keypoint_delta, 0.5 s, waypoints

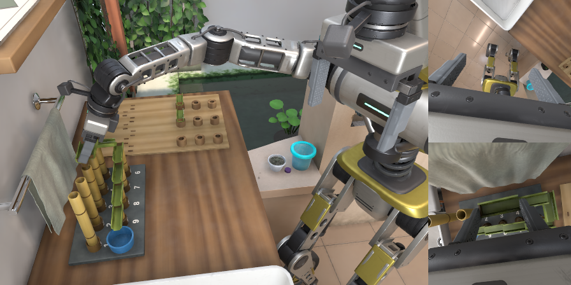R -319 531 628, -48 88 -7, -15 0 99, 67. L 176 268 374, 0 100 0, -53 0 85, 110. Base. Camera 748, -1 64 77, 100 2 0

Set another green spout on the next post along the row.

R500525501497500514501500488 L500500500 B500500500
